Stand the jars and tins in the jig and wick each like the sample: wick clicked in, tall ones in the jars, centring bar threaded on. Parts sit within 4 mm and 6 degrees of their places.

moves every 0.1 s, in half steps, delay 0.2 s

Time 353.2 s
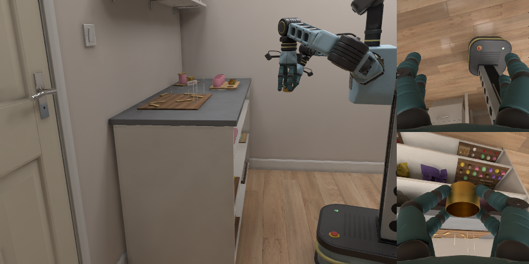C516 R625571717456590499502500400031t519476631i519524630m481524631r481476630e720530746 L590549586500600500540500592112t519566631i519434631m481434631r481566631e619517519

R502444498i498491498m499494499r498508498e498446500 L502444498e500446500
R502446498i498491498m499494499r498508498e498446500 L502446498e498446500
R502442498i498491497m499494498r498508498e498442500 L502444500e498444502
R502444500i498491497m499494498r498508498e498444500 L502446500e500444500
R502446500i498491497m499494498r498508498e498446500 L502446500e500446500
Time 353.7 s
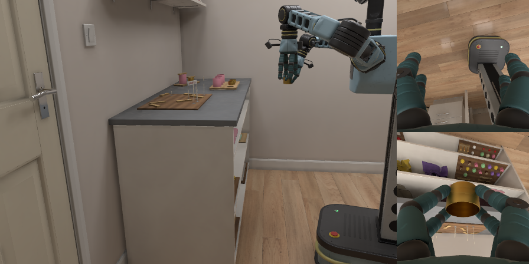C516 R625560717456590499502500400031t519476631i519524631m481524631r481476630e720519746 L590538586500600500540500592112t519566631i519434631m481434631r481566631e619506519

R502448500t501505499i498492498m499494499r498508498e498448500 L502448498e500448500
R502448500i498492498m499494499r498508498e498446500 L502448498e500448500
R502448498i498492498m499494499r498508498e498446500 L502448498e500448500
R502452498i498491498m499494499r498508498e498448500 L502452498e500448500
R502460498i498491498m499494499r498508498e498452500 L502460500e500452498
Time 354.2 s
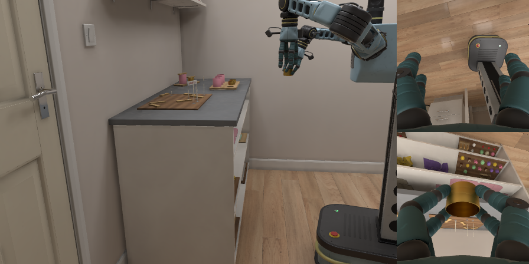C516 R625549717456590499502500400031t519477631i519524630m481524631r481476630e720508746 L590528586500600500540500592112t519566631i519434631m481434631r481566631e619495519

R502472500i498491498m499494499r498508498e498464500 L502472500e500466498
Rt499504499i498491497m499494499r498508498
Ri499491497m499494499r498508498
Ri499491497m499494499r498508498
Ri499491497m499494498r498508498
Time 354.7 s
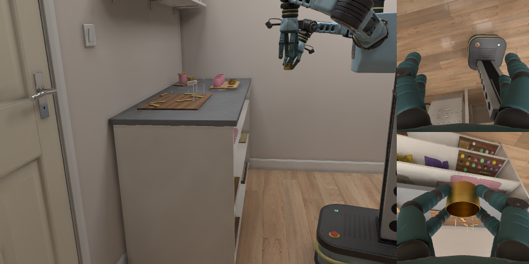C516 R625542717456590499502500400031t520477631i519524631m481524631r481476630e720499746 L590520586500600500540500592112t519566631i519434631m481434631r481566631e619486518

Ri499491498m499494499r498508498
Ri499491498m499494499r498508498 L502498498
Ri499491498m499494499r498508498
R504498506500502500500i499491497m499494498r498508498
R508500521500504500500i499491497m499494498r498508498
R518504548500510498500i499491497m499494498r498508498
R530508579500518498500i499491498m499494499r498508498
